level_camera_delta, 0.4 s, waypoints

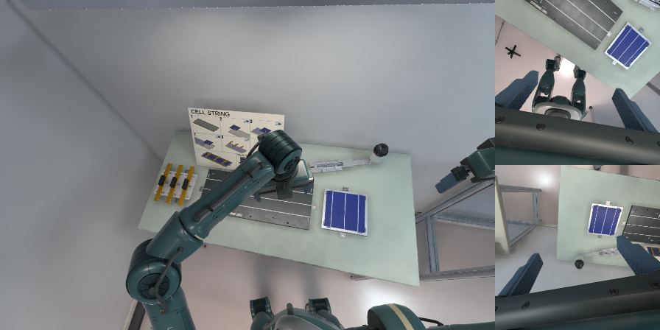R 407 558 208, 0 100 0, -99 0 -14, 110. L 2 595 219, 0 100 0, 99 0 14, 110. Base. Camera 1070, -13 88 45, 99 14 0

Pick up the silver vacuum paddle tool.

R499500500 L499500500 B507477510
